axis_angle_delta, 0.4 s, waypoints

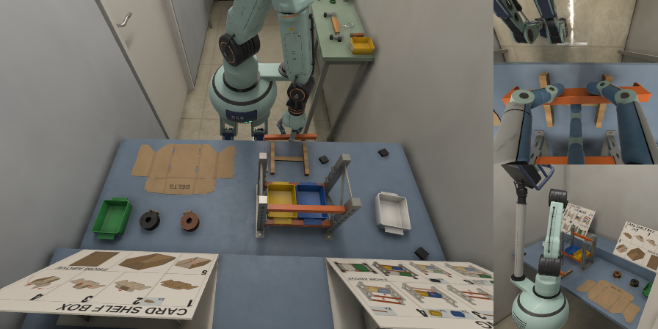R 199 213 79, 0 0 -100, 49 87 1, 31, tips 0 -29 146, 26 13 146, -11 7 149. Base. Camera 801 68 842, -52 -4 -86, -4 100 -2

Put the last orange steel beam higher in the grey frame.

position: 9.8 0.2 10.3; rotation: -0.03 -0.96 0.27 2.2; gripper: 1.7; thumb: 0.0 0.1 0.0; index: -0.2 0.1 0.1; middle: 0.8 -0.5 -0.4
base: 0.0 0.0 0.0
